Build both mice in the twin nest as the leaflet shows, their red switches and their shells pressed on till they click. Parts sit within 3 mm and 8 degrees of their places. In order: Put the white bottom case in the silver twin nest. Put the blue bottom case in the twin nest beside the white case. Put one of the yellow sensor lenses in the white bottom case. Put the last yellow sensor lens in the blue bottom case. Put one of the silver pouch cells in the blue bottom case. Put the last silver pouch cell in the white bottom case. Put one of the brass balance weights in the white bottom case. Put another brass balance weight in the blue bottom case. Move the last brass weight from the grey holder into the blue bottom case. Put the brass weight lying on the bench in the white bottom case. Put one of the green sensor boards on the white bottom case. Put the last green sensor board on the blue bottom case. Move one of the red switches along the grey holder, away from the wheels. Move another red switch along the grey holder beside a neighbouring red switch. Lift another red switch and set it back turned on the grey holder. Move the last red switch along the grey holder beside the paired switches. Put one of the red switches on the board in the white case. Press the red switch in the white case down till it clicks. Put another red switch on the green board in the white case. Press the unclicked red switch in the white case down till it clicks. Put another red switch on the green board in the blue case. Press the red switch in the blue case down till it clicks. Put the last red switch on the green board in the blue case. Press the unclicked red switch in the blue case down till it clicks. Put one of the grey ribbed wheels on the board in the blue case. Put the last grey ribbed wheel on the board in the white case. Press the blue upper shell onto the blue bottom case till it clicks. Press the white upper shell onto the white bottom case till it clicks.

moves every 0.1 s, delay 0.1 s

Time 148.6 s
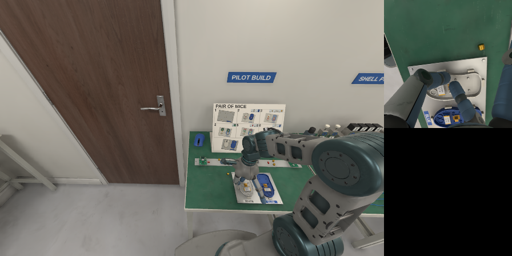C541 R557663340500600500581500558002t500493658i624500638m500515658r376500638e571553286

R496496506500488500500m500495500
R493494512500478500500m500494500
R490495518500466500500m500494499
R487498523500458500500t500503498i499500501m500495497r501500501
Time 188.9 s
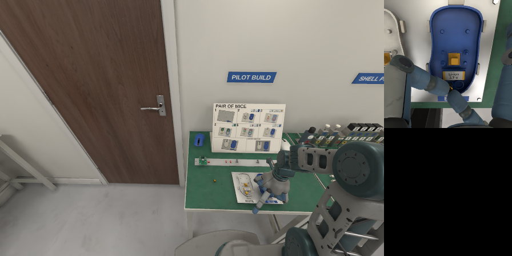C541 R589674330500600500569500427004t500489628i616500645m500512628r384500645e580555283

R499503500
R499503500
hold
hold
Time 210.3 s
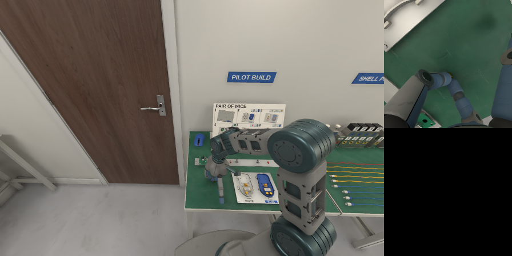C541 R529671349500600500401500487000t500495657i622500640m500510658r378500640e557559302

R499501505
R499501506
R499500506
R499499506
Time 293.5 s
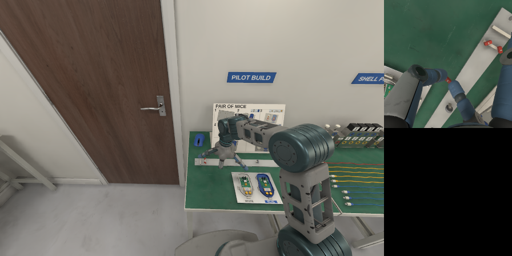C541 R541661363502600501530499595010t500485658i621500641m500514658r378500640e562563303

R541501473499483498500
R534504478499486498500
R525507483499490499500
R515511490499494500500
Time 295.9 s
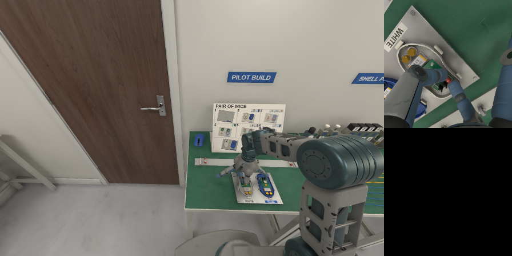C541 R562668349505600500500500600010t500486658i621500641m500515658r378500640e570560292

Rt500501499m500499499
Rt500499500m500499500
Rt500498500m500502500
Rt500497500m500503500
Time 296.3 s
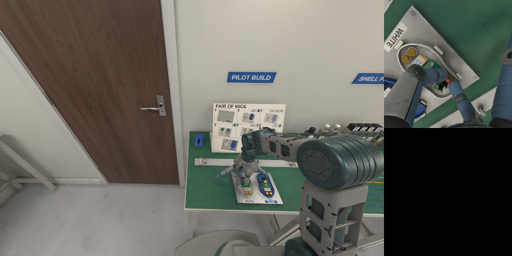C541 R562668349505600500500500600011t500485658i621500641m500515658r378500640e570560292

hold
hold
Rm500501500
hold
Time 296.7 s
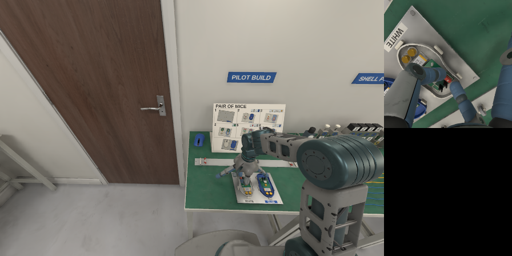C541 R562668349505600500500500600016t500483658i621500641m500518658r378500640e570560292

hold
R500499500t500501500i502500498m500497499r498500498
R499495500500501500500t500505500m500493499
R499492500500502500500i502500498r498500498
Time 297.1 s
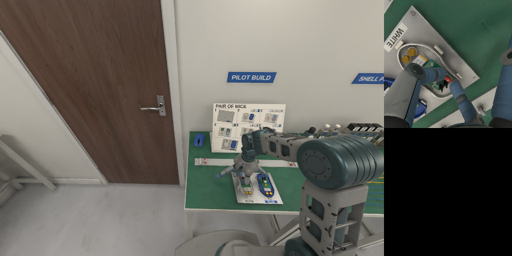C541 R562668349505600500500500600015t500483658i622500640m500517658r378500640e570559292

R499494500t500505500m500495500
Rt500505500i501500499m500495500r499500499
Rt500505500m500495500
R500500500t500505500m500495500
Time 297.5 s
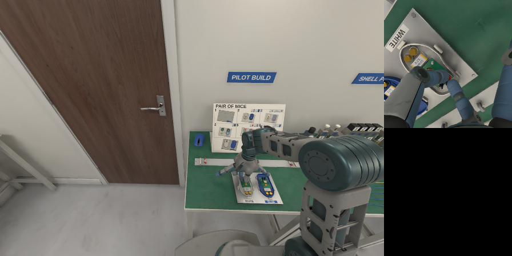C541 R562666349505600500501500600001t500490658i624500639m500510658r376500639e570559291

Rt500502499m500498499
Rt500502499i499500501m500497499r501500501
Rt500502499
R500502500r502500501
R500504500i499500501r501500501
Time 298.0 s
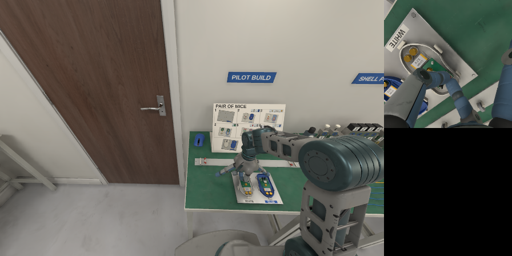C541 R562666349505600500501500600000t500492658i623500639m500508658r377500639e570559291

R500504500r502500501
R501503501r502500502
R501506500
R500508500
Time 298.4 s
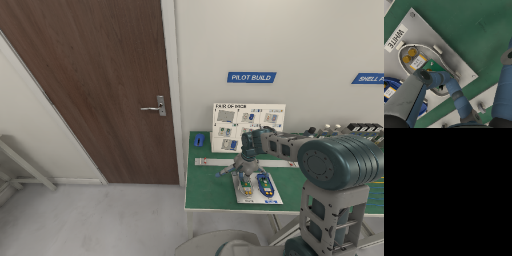C541 R562667349505600500501500600000t500492658i622500640m500508658r379500641e570559292

R500508499
Rt500502499r499500499
R501508499
hold
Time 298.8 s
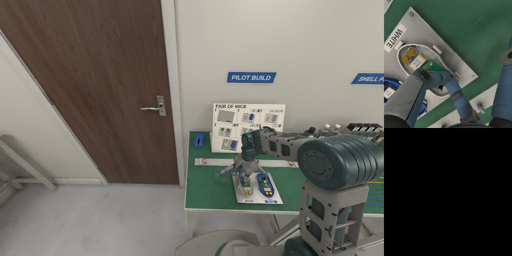C541 R562667349504600501501499600000t500492658i622500640m500507658r380500642e570559292

Rr501500501
hold
R501501499m500497499
R500489500i499500501r499500499
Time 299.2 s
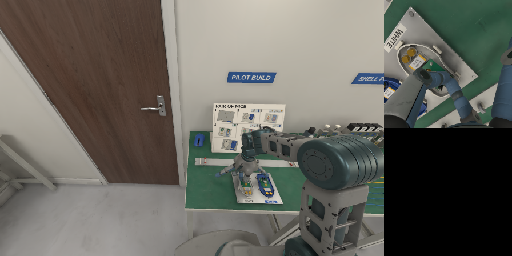C541 R562667349504600501501499600000t500492658i622500640m500507657r379500641e570559292

R493480504499496500500
R482476510500490500500t500503499r499500499e496498497
R470482518500484500500t500501499m500499499e490504508
R460490524500478500500t500496499i501500499m500504499r499500499e485506521
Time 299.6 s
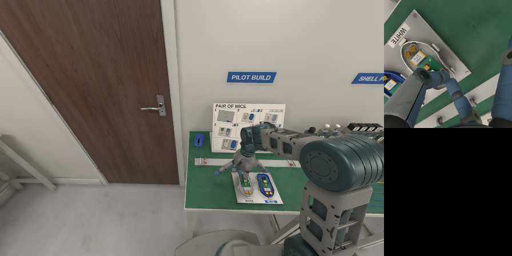C541 R559660351504600501494500600000t500492658i621500641m500508658r379500641e570558290

R454497528500475500500t500490500i502500498m500510500r497500498
R453500529500474500500t500490500i503500497m500511500
R453500528500474501500i502500498r498500498
R454500527500474501500
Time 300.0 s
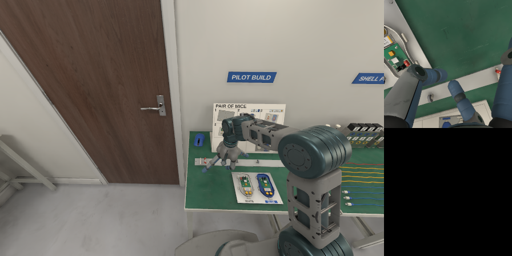C541 R540657362504600502460500592013t500484658i623500639m500515658r377500639e562561301

R458502525500477500500
R465505521501481500500
R475508514501487500500
R485511509501492500500
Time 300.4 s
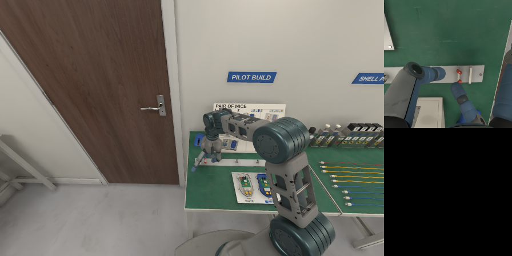C541 R523658373503600502432501573019t500481657i624500638m500519658r376500638e553565313

R493510504501496500500
R498505502
hold
R500500500
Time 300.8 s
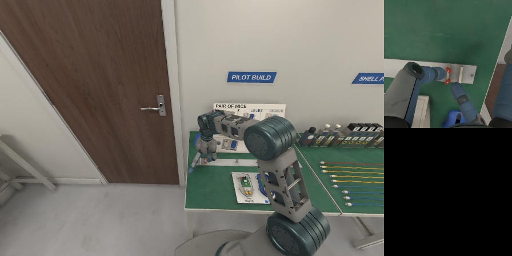C541 R518662375503600503426500567019t500481657i624500638m500519658r376500638e549567316

hold
R500506500500499500500
R500517500500497500500
R500521500
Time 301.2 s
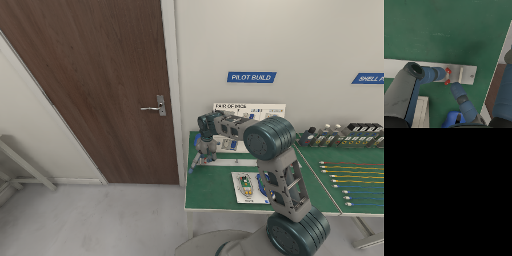C541 R518664375503600503425500567019t500481657i624500638m500519658r376500638e549567317

R500518499
R500511500e499507501
hold
hold
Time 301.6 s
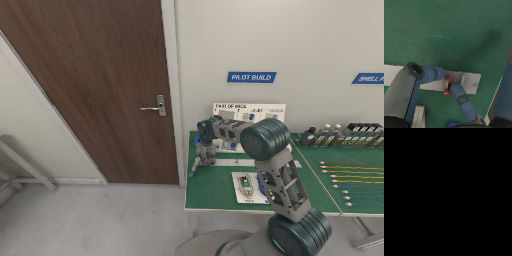C541 R518670375503600503424500566019t500481657i624500638m500519658r376500638e548570319

hold
Rt500501500m500498500
Rt500505500m500494500
hold
Rt500505500m500494500
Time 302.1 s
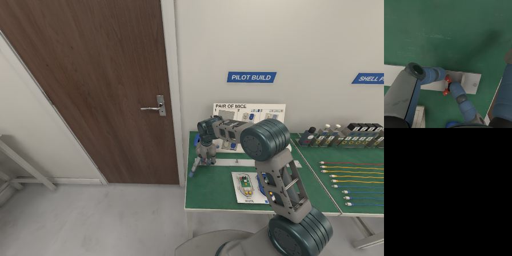C541 R518670375503600503424500565014t500484658i624500638m500516658r376500638e548571318

Rt500505500m500494500
Rt500501499i499500501m500497498r501500501
Ri497500502
Ri496500503r502500502
Ri497500503
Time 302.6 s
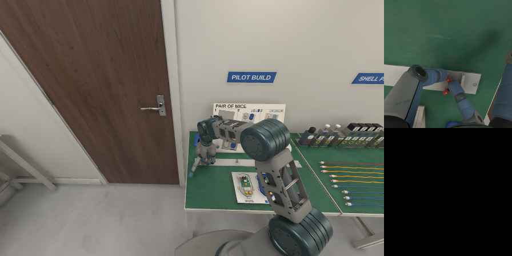C541 R518670375503600504424500566010t500485658i623500639m500514658r376500639e548571318

hold
hold
R501489500
R502478499i501500499r501500501
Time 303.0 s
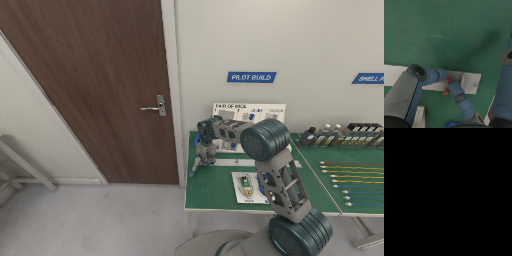C541 R518670375503600503424500565010t500485657i620500642m500514657r378500640e548571318

R508473496500503500500
R516475491500508500500
R528481486499514500500
R538489481499518500500
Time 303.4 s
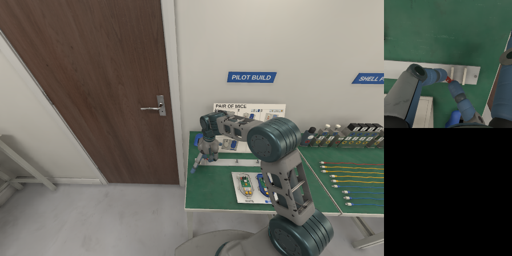C541 R522660373503600504428499570010t500485657i621500641m500514657r379500641e552566313

R544495478500520500500
R545498476500521500500
R546500477499522500500
R546500478499522500500
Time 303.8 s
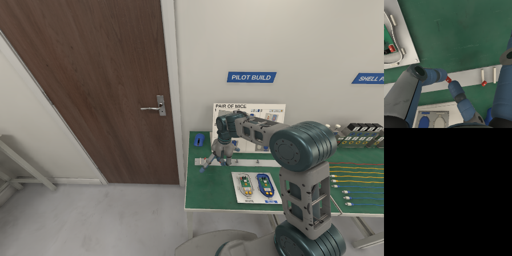C541 R539657364503600503451499587010t500485657i621500641m500514657r379500641e562561303

R546500477500522500500
R545501477500522500500
R540503480499519500500t500502499m500499499e513500480
R533506484499515499500
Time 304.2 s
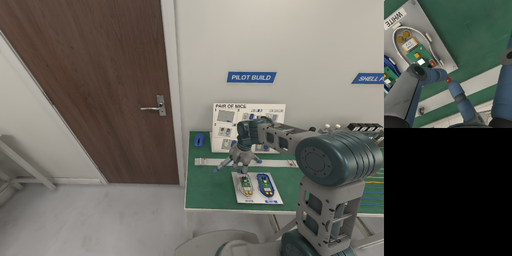C541 R559657355504600502482499598010t500485657i621500641m500514657r379500641e570558292

R523512488500511499500
R515517493500507500500
R507518497500504500500
R502516499
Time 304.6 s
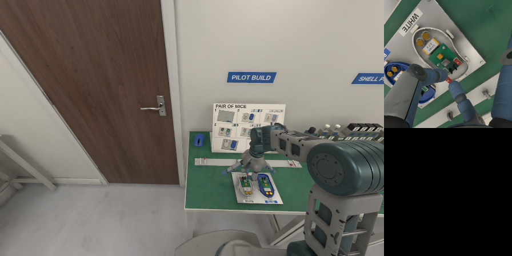C541 R570662349504600500500500600010t500485657i621500641m500515657r379500641e573559288

R500510500
hold
hold
hold
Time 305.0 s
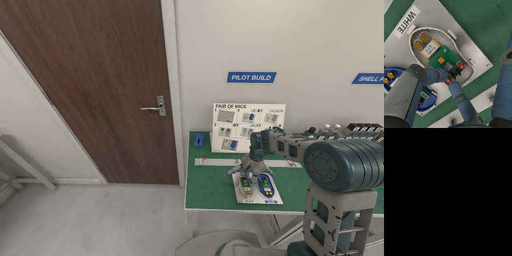C541 R571667349504600500501500600010t500485657i621500641m500515657r379500641e573560290

hold
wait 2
R499501500500497500500
R499501500500496500500
R499501500500497500500
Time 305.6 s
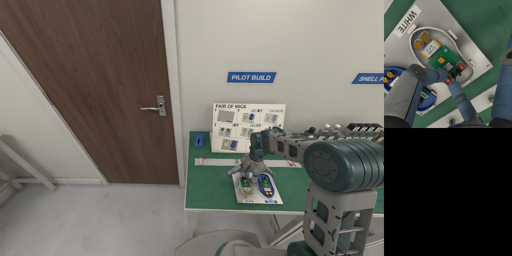C541 R570667349504600500498500600010t500485657i621500641m500515657r379500641e573560290

R500501500
R500501500
R500501500
R500502500
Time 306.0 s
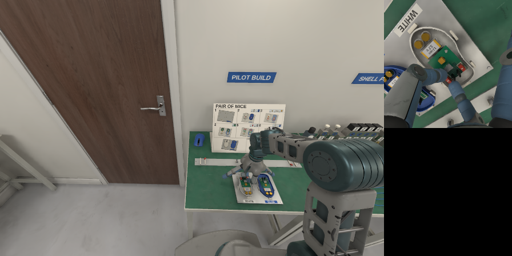C541 R570668349504600501497500600010t500485657i621500641m500515657r379500641e573560290

hold
hold
hold
Rt500501500m500499500
Rt500501500m500501500
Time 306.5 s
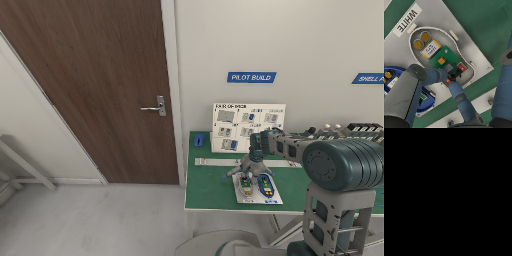C541 R570668349504600501497500600010t500485657i621500641m500515657r379500641e573560291

Rt500498500m500502500
hold
hold
hold
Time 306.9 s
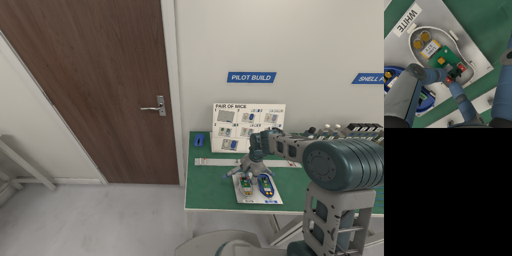C541 R570668349504600501497500600013t500484657i621500641m500516657r379500641e573560291

hold
hold
R501495500500501500500t500504500i503500497m500495500r497500497
R501491500
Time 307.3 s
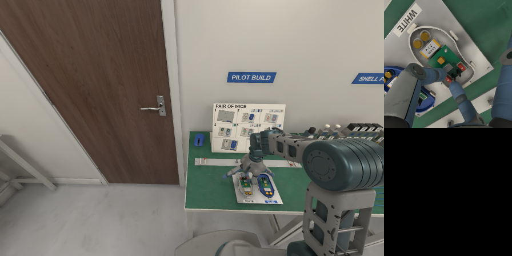C541 R570668349504600500497500600014t500484657i621500641m500516657r379500641e573560291

R501493500500501500500t500504500
Rt500504500m500495500
Rt500504500m500495500
Rt500504500m500495500
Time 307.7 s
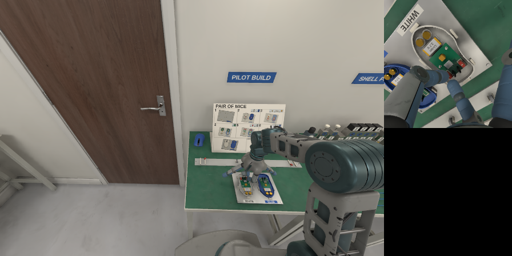C541 R571666349504600501498500600002t500489657i624500638m500510657r376500638e573559289

Rt500504500m500496500
Rt500501500m500498499r501500501
Rt500501499i499500501m500497498
R500502500t500502499m500497498r502500501
R500505501i498500501m500497499r501500501
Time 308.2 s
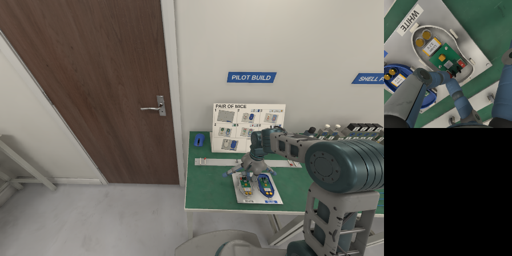C541 R571666349504600500498500600000t500491658i624500638m500508658r376500639e573559290

R500505500i499500501r502500502
R500503500i498500501r502500502
R500506499i498500502
R500508499r500500499
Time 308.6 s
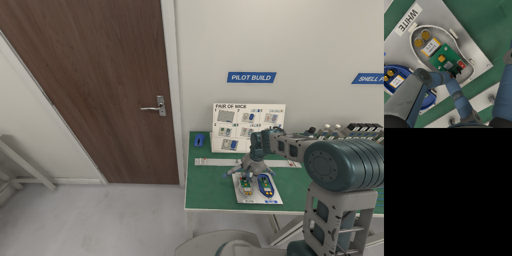C541 R571667349504600501498499600000t500492657i622500640m500508658r378500640e573560290

R500508499r499500499
Rr501500500
Ri501500499
hold
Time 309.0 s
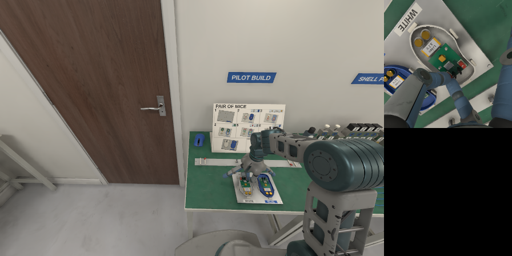C541 R571667349504600501498499600000t500493657i620500642m500508658r379500640e573560291

hold
Ri499500501
Rr499500500
R500498499m500496498
R499485500i501500499r501500501
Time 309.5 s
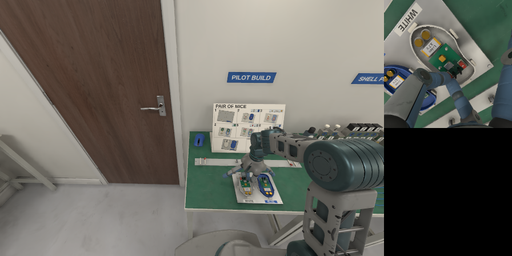C541 R571667349504600501498499600000t500493657i621500641m500508658r380500641e573560291

R492475505500503500500
R483472511500507500500i501500499
R471481519500512501500t500499500i501500499m500499499r499500500
R460490526500516501500t500494500i502500498m500505500r497500498
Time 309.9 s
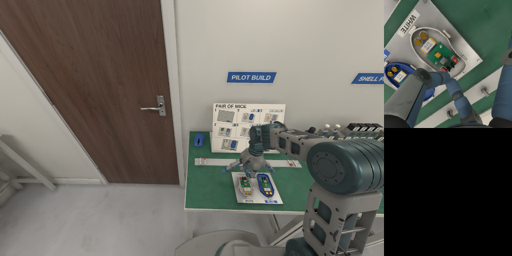C541 R567658351504600500503499600000t500492658i621500641m500508658r381500642e572558289

R453496530500518501500t500490500i503500498m500510500r496500496
R451499532501519501500t500490500m500511500e481512530
R452500531501519502500t500494500
R452500530501519502500
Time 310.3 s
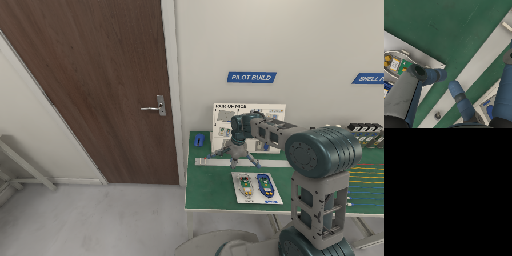C541 R549655363503600500529499596014t500483658i624500638m500516658r377500639e566561300

R452501531501519502500r499500499
R454502530500519501500
R461505525500516501500
R469508520501512501500
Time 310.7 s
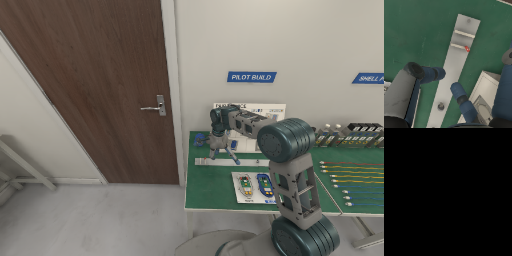C541 R528655376501600499555500584020t500481658i624500638m500520658r376500638e556566315

R481512512501508501500
R490515506501504501500
R497512502
hold
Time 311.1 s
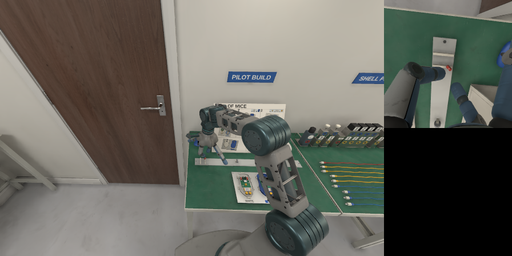C541 R519660382500600500565500576020t500481658i624500638m500520658r376500638e550570322

hold
R500500500
R500501500
R500509500500501500500e500506502
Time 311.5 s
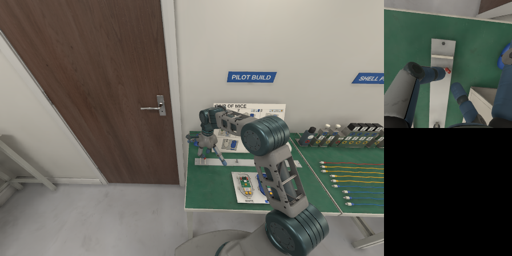C541 R518662382500600500565500576020t500481658i624500638m500520658r376500638e550571322

R500519500500503500500e498509505
R501521500500503500500e498509504
R500516500
R500509500
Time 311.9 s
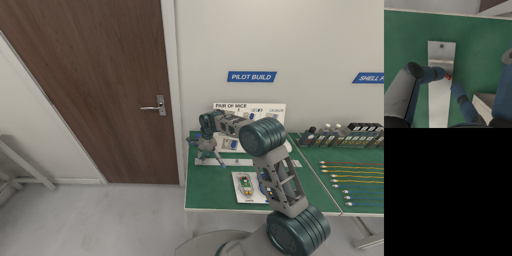C541 R519668382500600500568500574020t500481658i624500638m500520658r376500638e549573324

hold
hold
hold
Rt500505500m500494500
hold
